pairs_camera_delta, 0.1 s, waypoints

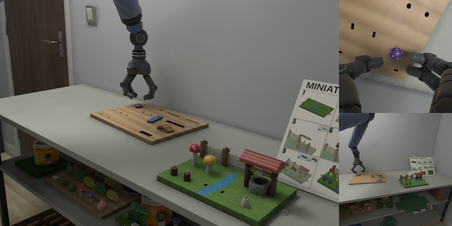R -132 -64 1585, -2 96 29, -87 -16 47, 45, tips 0 -34 159, 15 33 160, -15 33 160. Base. Camera 475, 2 -95 -30

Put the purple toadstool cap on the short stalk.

position x=-1 y=+22 z=+7 grip=-1 thumb thumb_x=+0 thumb_y=+0 thumb_z=+0 index index_x=+0 index_y=+0 index_z=+0 middle middle_x=+0 middle_y=+0 middle_z=+0 | base forward=+0 left=+0 turn_left=-0.1
